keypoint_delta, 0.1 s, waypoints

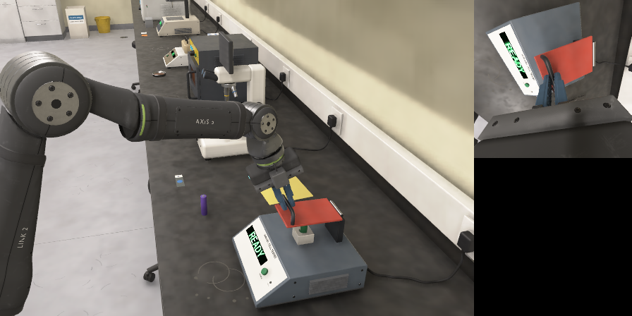R 109 541 802, 34 94 8, 91 -35 21, 9. Camera 734, 0 47 88, 100 1 0

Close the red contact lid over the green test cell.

R500503501504499499496502498
